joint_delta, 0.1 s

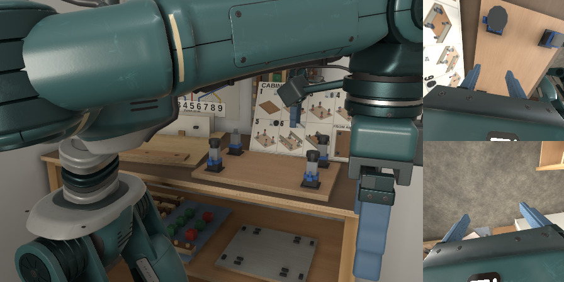R joints 101 48 -90 89 -83 98 -138, 502 -264 273, 0 0 -100, 0 100 0, 110. L joints 117 20 115 88 59 60 -98, 307 618 167, 0 0 -100, -7 -100 0, 56. Torso joints 420. Base. Camera 474 -620 462, -34 89 -29, 93 36 0

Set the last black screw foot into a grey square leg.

L499510478558533490577500 B500500500
